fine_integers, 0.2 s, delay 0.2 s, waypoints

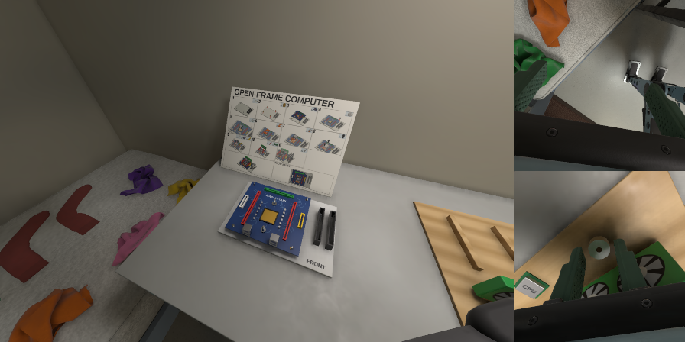R 179 -507 38, 0 0 -100, 83 56 0, 33. L 358 460 102, -1 0 -100, 0 -100 0, 110. Base. Camera 221 -14 442, 74 -13 -66, -17 -99 0
17938,-50700,3792,-14770,-27660,-22,3300,35791,46015,10245,31382,-7,-112,11000,0,0,0

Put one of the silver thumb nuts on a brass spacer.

17926,-50702,2840,-14652,-27734,-17,3300,35792,45974,10305,31408,6,0,11000,13,24,0
